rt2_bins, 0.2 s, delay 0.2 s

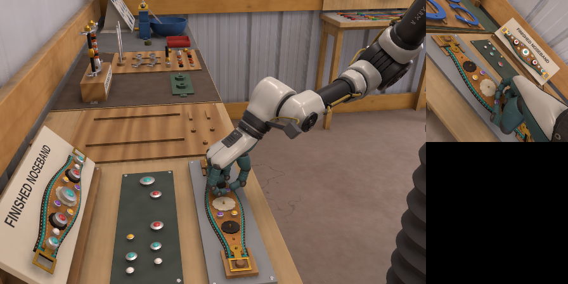R 367 -385 14, 4 -1 -100, 99 -10 4, 2, tips 17 34 105, 22 58 108, 6 45 65, -10 42 58, -22 41 53. Base. Camera 749 208 498, -45 -77 -46, -86 51 0

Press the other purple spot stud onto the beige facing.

0 128 128 133 128 128 128 255 128 128 128 128 128 128 128 128 127 128 128 128 128 128 128 128 128 128
